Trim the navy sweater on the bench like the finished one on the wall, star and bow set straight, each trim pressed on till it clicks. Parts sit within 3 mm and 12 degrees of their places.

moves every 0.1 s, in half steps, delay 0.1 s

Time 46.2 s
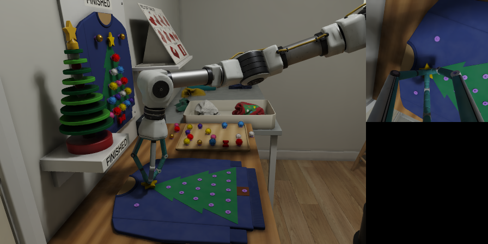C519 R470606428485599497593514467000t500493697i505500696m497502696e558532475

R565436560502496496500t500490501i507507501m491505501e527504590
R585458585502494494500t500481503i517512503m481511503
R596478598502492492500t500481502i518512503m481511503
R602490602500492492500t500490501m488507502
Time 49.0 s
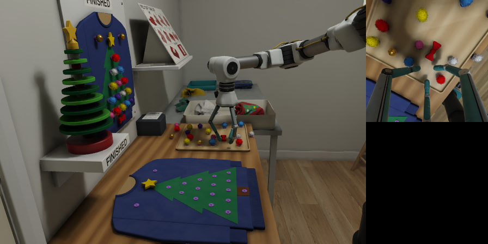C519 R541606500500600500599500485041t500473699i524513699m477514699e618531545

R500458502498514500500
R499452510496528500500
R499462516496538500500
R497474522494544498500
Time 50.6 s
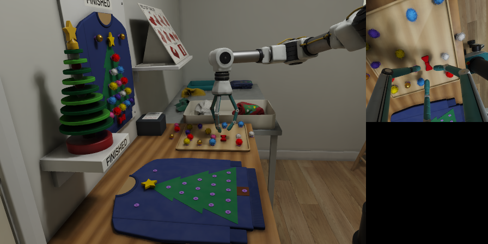C519 R538600514498599490551492414041t500473699i524513699m477514699e625528548

R500536508498522500500
R502526502
R502514498
hold
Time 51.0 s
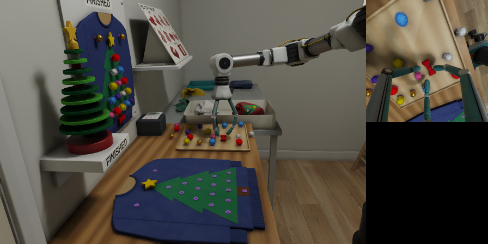C519 R538606516497599488537491408041t500473699i524513699m477514699e626529548

hold
hold
R502508498502502500500
R504518498502504500500t500502500i498499500m502499500
R504522498500504500500i497499500m503498500
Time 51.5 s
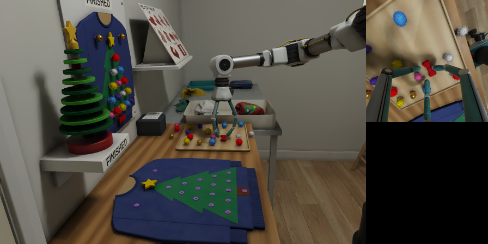C519 R538606516496599488536491407041t500473699i524513699m477514699e626530548

R504516498t500506499i492495498m508495498
R502508498500502500500t500499500i500500501m500499500
Rt500504499i496498499m504498499
Rt500500501i502501501m498502501
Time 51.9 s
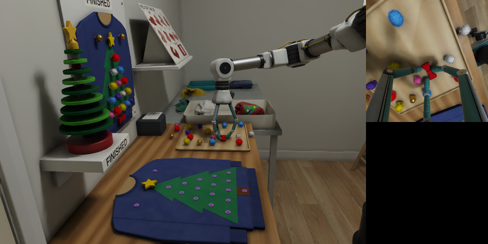C519 R538610516496599489535491407030t500477699i519510699m482510698e627531548

Ri498499501m501500501
Rt500503501i497499501m502499501
Rt500505500i496498500m504498500
Rt500505500i495497500m504497500
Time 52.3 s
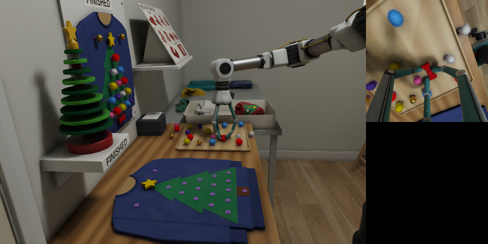C519 R538610516496599489534491406028t500479700i517510700m483510700e627531548

Rt500505500i499499500m504498500
Rt500505500m504498500
Rt500505500i500500499m505498500
Rt500505500m505498500
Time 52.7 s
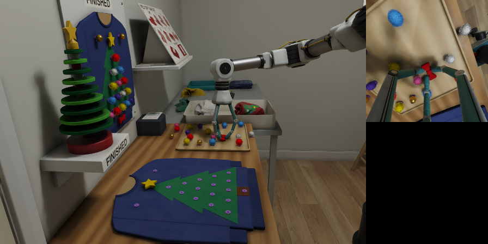C519 R538610516496599489534491406020t500486700i517510700m487507700e627531548

Rt500505500m505498500
Rt500505500m505498500
Rt500506500m505498500
Rt500501500m501500500
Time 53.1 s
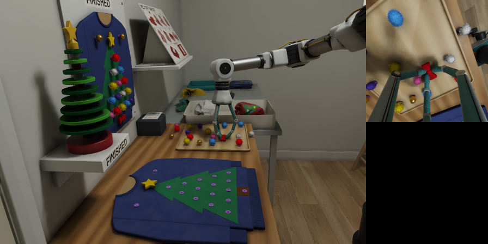C519 R538610516496599489534491406012t500492700i518511700m492504700e627531548

Rt500503498i492495498m505498498
Rt500507496i487492495m510495495
Rt500509496i485491495m512494495
hold
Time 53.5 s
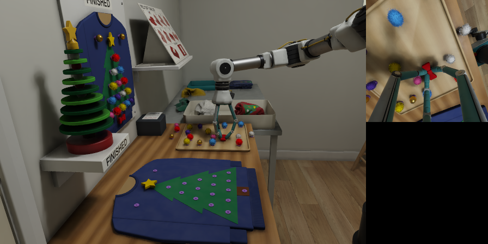C519 R538610516496599489534491406008t500494698i517510699m494503699e627531548

hold
R502472496i488492496m510496496
R503448490
R502424464
R502420432
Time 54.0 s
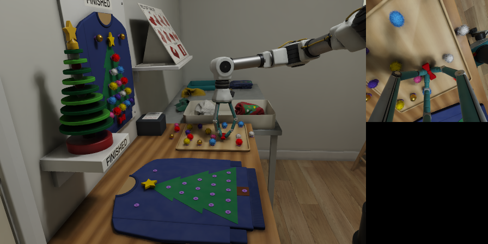C519 R538608516496599489534491407006t500495698i515509699m495503699e627530548

R500436396
R500460372
R500480358
R501490354
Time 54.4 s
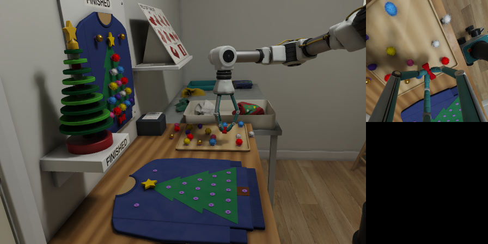C519 R538597502496599489534491406006t500495698i515509699m495503699e622530547

R501494352
R501498352
R503498352
R501498352
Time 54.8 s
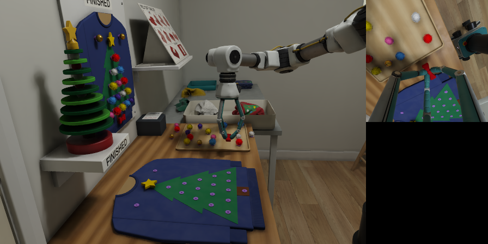C519 R538596479496599489534491406006t500495698i515509699m495503699e610536540

R501498352
R501498352
R501498352
R501498352
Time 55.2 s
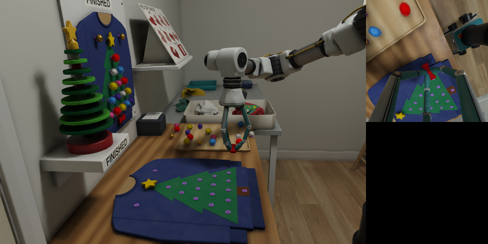C519 R538596455496599489534491406006t500495698i515509699m495503699e596542529

R501500352
R503504356
R502510372
R502520394
